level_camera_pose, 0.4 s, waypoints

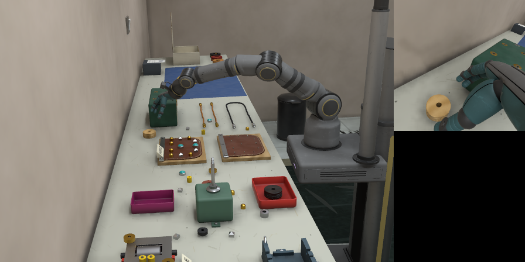R -186 586 1771, -48 86 -17, -34 0 94, 71, tips 12 -3 104, 20 81 105, 5 81 105. Base. Camera 691, -1 35 94, 100 4 0
R453647693452586483466500594071t500500500i500500500m500500500 B500500500

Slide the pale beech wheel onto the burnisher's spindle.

R445662694452586482465500594070
